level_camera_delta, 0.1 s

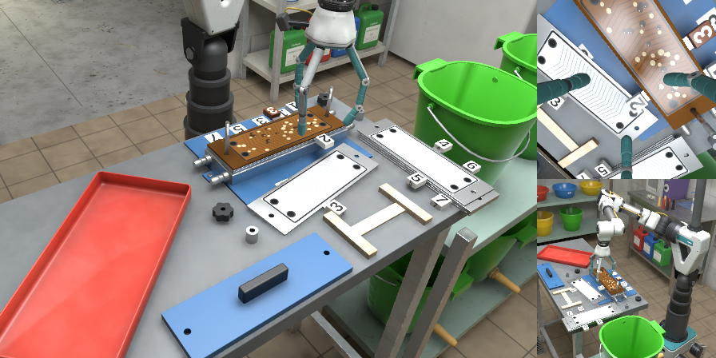R 121 484 779, -3 100 -7, 52 7 85, 100, tips 0 -56 199, 49 28 199, -49 28 199. Base. Camera 587, 4 63 77, 100 -7 0

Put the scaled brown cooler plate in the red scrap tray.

R429494507500536502499t500501500i500500500m500500500 B500500500
